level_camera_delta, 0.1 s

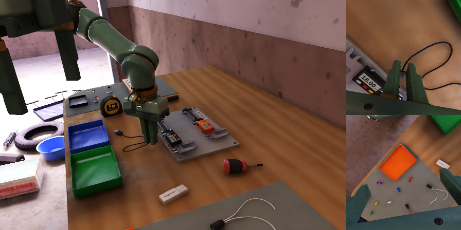R -176 114 367, 0 100 0, 23 0 97, 110. L -93 388 693, 0 100 1, -84 0 54, 11. Camera 423, -4 42 91, 100 9 0

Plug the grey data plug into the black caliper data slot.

R500500500 L500501501500545501490
